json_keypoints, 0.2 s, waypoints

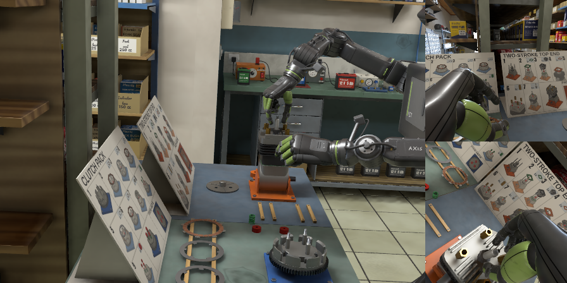R 529 -6 244, -5 3 -100, 92 40 -4, 17, tips 15 24 125, 15 69 126, 7 43 74, -10 40 66, -22 39 59. L 539 305 216, 46 -63 -63, -86 -15 -48, 15, tips 15 -26 124, 15 -68 125, 6 -43 74, -10 -40 66, -21 -39 60. Base. Camera 733 1591 611, 0 -96 -27, -100 -1 5
{"right": {"points": [535.1, -9.2, 363.8, 512.1, -13.5, 244.6, 546.0, 1.4, 243.3], "thumb": [14.6, 24.1, 124.6], "index": [15.3, 69.2, 125.5], "middle": [6.7, 43.2, 73.8], "ring": [-9.6, 40.0, 65.6], "little": [-21.5, 38.7, 59.4]}, "left": {"points": [483.3, 380.1, 291.3, 523.8, 302.2, 207.7, 554.1, 307.6, 224.8], "thumb": [14.8, -25.6, 124.4], "index": [15.1, -68.2, 125.4], "middle": [6.1, -43.3, 74.1], "ring": [-9.7, -39.9, 65.7], "little": [-21.4, -39.1, 59.7]}, "base": [0.0, 0.0, 0.000]}

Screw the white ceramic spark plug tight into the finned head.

{"right": {"points": [537.6, -9.3, 362.5, 514.4, -15.5, 243.5, 545.3, 4.3, 242.1], "thumb": [14.8, 24.0, 124.6], "index": [14.5, 68.8, 125.5], "middle": [6.6, 43.2, 73.8], "little": [-21.3, 39.1, 59.0]}, "left": {"points": [483.5, 379.7, 291.3, 524.0, 301.8, 207.6, 554.5, 307.3, 224.8], "thumb": [15.2, -25.3, 124.7], "index": [14.7, -68.6, 125.3], "middle": [6.1, -43.2, 73.7], "ring": [-9.7, -40.0, 65.7], "little": [-21.0, -39.2, 59.1]}, "base": [-0.2, -0.1, 0.000]}
